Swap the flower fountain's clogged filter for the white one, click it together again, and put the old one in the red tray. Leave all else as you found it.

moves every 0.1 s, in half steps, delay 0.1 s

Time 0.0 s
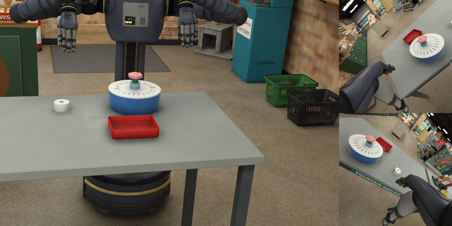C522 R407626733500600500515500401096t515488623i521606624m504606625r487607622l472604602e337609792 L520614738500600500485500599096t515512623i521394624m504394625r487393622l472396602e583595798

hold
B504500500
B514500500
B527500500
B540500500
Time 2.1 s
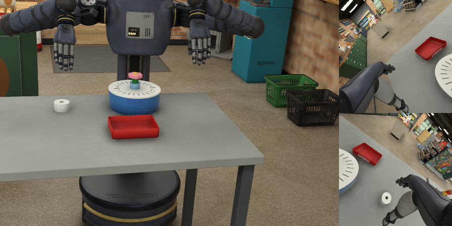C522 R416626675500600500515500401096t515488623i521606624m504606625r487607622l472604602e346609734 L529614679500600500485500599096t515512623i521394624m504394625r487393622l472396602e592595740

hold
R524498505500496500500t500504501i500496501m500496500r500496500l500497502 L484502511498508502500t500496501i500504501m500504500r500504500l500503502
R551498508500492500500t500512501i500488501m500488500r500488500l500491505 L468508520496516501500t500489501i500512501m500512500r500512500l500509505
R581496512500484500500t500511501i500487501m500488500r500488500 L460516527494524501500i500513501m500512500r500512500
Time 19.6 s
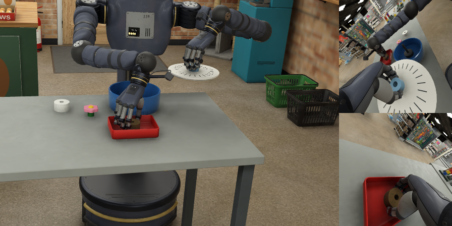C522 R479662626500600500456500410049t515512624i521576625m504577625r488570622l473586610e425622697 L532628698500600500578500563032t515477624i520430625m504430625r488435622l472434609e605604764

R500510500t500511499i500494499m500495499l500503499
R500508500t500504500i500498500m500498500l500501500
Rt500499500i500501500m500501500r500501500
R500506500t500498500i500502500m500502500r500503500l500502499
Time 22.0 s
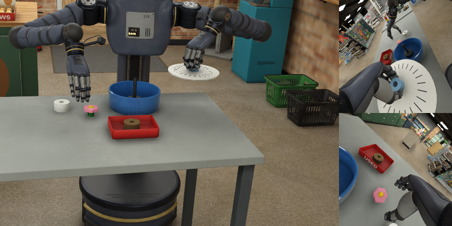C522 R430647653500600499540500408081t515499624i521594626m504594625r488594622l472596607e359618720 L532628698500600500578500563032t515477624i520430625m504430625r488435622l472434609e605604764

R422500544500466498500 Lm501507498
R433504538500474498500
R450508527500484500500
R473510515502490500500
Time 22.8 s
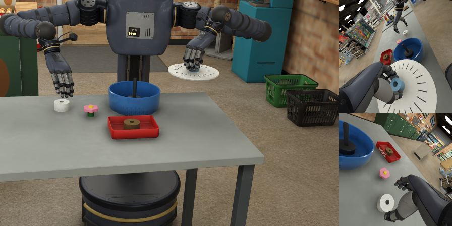C522 R413649663500600500561500421081t515499624i521594626m504594625r488594622l472596607e343610740 L532628698500600500578500563032t515477624i520430625m505430625r488435622l472434609e605604764

hold
R498516502t500504500i500497500m500496500r500497500l500496501
R493532503t500505500i500496500m500495500l500496502
R493546503t500505500i500496500m500495500r500496500l500498501
R495552503t500505500i500496500m500495500r500496500l500492501
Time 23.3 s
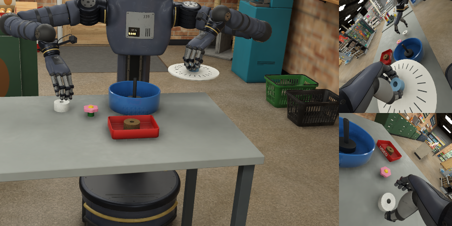C522 R412652663500600500561500421075t515502624i521592626m504591625r488592622l472593608e343610741 L532628698500600500578500563032t515477624i520430625m505430625r488435622l472434609e605604764

R500544502t500505500i500496500m500495500r500496500
R500530500t500505500i500496500m500495500r500496500
R500514500t500505500i500496500m500495500r500496500l500495500
Rt500505500i500496500m500495500r500496500l500494500
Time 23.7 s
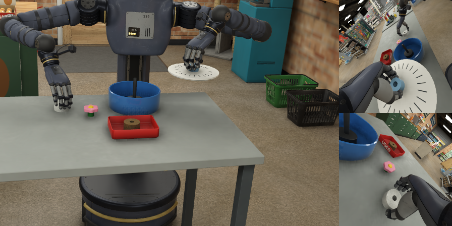C522 R412661664500600500561500421064t515507624i521587626m504585625r488588622l472585609e343612741 L532628698500600500578500563032t515477624i520430625m505430625r488435622l472434609e605604764

Rt500504500i500496500m500495500r500496500l500494500
Rt500504500i500495500m500495500r500495500l500494500
Rt500504500i500495500m500495500r500495500l500494500
Rt500499500i500495500m500499500r500495500l500494500
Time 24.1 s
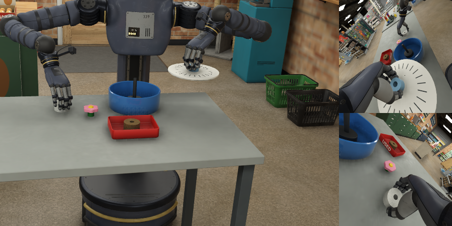C522 R412662664500600500561500421054t515512624i521582626m504580626r488582622l472577609e343612742 L532628698500600500578500563032t515477624i520430625m505430625r488435622l472434609e605604764

Rt500499500i500495500r500495500l500494500
Rt500505500i500498500m500498500r500494500l500502500
Rt501517498i500495499m500495499
Rt502527495i499490498m500493498
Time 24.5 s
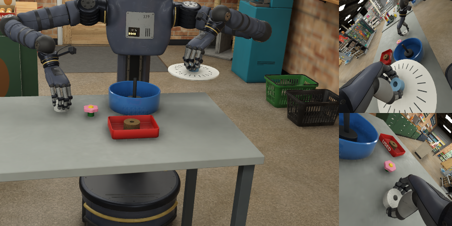C522 R412662664500600500561500421053t515511624i521578626m504578626r488576622l472571609e343612742 L532628698500600500578500563032t515477624i520430625m505430625r488435622l472434609e605604764

Rt502527495i499487498m500492498
Rt501526495i499484498m500489498r500498500l500499500
R502496500l500498500
R507480503m501488497
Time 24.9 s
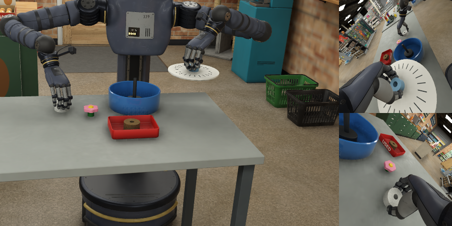C522 R412662664500600500561500421049t516516624i521579625m503579626r488573622l472575609e343612742 L532628698500600500578500563032t515477624i520430625m505430625r488435622l472434609e605604764

R517462505m501489497
R544450513
R571444522
R584444527
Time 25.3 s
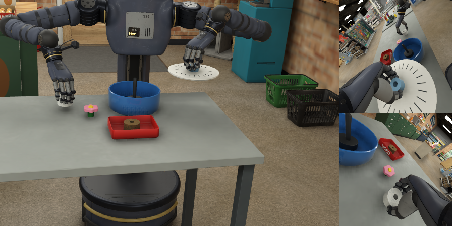C522 R416655665500600500561500421049t515515624i521578626m503578626r488572622l472573609e344612739 L532628698500600500578500563032t515477624i520430625m505430625r488435622l472434609e605604764

R589446525e536508442
R591448526500498500500
R590450528
R590452528
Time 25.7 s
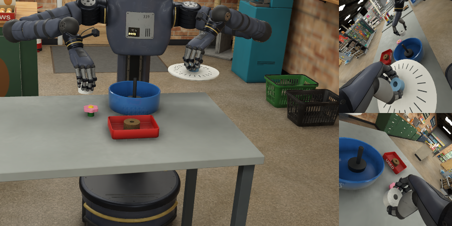C522 R435643671500600500562500421049t515515624i521578626m503578626r488572622l472573609e351614727 L532628698500600500578500563032t515477624i520430625m505430625r488435622l472434609e605604764

R592454528
R594456529502498500500
R594460529
R594464529
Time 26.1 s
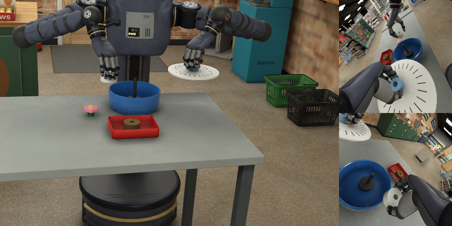C522 R455633677500600500562500422049t515515624i521578626m503578626r488572622l472573609e366615712 L532628698500600500578500563032t515477624i520430625m505430625r488435622l472434609e605604764

R590472528
R573488522
R552502516
R527510509
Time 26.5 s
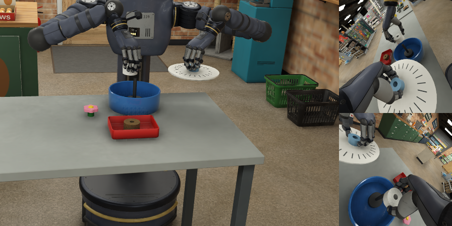C522 R474628682500600501562501422049t515515624i521578626m503578626r488572622l472573609e384613701 L532628698500600500578500563032t515477624i520430625m505430625r488435622l472434609e605604764

R507510503t500526494
R500508502
hold
R500500500
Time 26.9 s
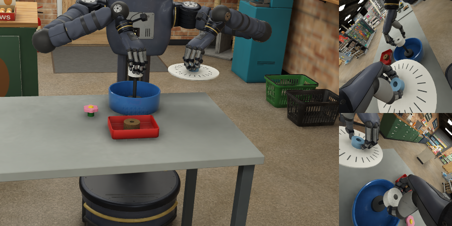C522 R477630684500600500562500422049t515515624i521578626m503578626r488572622l472573609e388614699 L532628698500600500578500563032t515477624i520430625m505430625r488435622l472434609e605604764

hold
R500500500 Lt502483496m500506499
R500510502
R499520504
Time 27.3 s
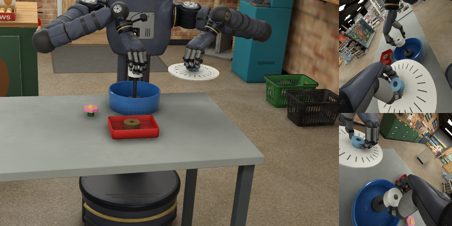C522 R477630683500600500562500422049t514515624i521578626m503578626r488572622l472573609e388614700 L532628698500600500578500563032t515477624i520430625m505430625r488435622l472434609e605604764

R499520504
R500518502
R498516500
R498516500
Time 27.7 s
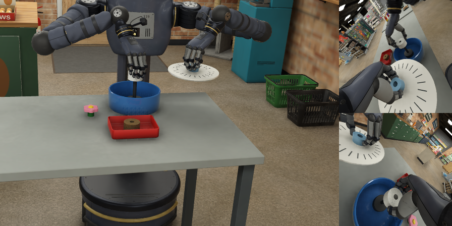C522 R477634684500600500562500422049t514515624i521578626m503578626r488572622l472573609e387617700 L532628698500600500578500563032t516477624i520430625m505430626r488435622l472434609e605604764

R500512500
hold
hold
hold
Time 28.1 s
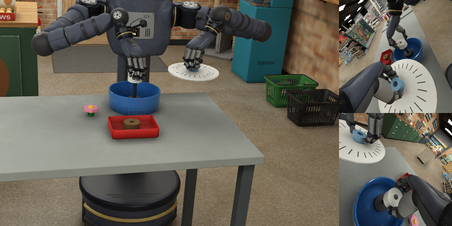C522 R477636684500600500562500422049t514515624i521578626m503578626r488572622l472573609e386618701 L532628698500600500578500563032t516477624i520430625m505430626r488435622l472434609e605604764

R498524500t501524495i499485497e489506506
R498548500t501523496i499486498
R498564500t501522496m501490498
R500568500i500487498
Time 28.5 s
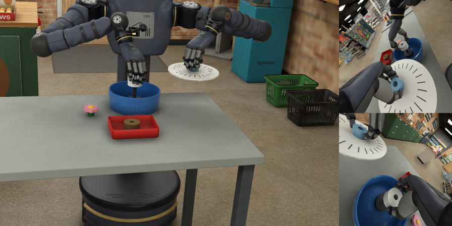C522 R477641684500600500562500422049t514515624i521578626m503578625r488572622l472573609e385619702 L532628698500600500578500563032t516477624i520430625m505430626r488435622l472434609e605604764

R500562500m501491498
R498552500 Lt500484496m500507498
R498540500t502521496i499488498
R498528502
